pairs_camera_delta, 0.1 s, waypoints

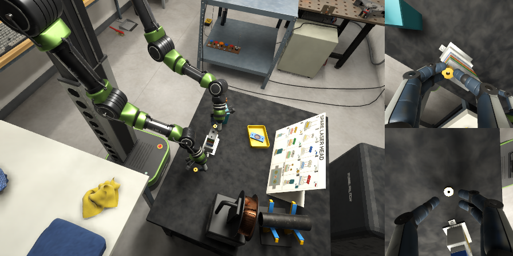R 20 202 1062, -7 54 84, -82 -51 27, 36, tips 0 -27 146, 12 26 146, -12 26 146. L 126 -11 1086, -4 52 85, 19 84 -51, 13, tips 0 16 144, 12 -13 145, -12 -15 145. Base. Camera 1054, 4 -56 -83

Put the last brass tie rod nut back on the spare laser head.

R: position x=+0 y=-1 z=+0 grip=+1 thumb thumb_x=+0 thumb_y=+0 thumb_z=+0 index index_x=+0 index_y=+0 index_z=+0 middle middle_x=+0 middle_y=+0 middle_z=+0 | L: position x=-1 y=-1 z=+1 rotation rx=-2.3 ry=+29.7 rz=+44.9 grip=-13 thumb thumb_x=+0 thumb_y=-23 thumb_z=-11 index index_x=+0 index_y=+16 index_z=-7 middle middle_x=+0 middle_y=+18 middle_z=-8 | base forward=+0 left=+0 turn_left=+0.0
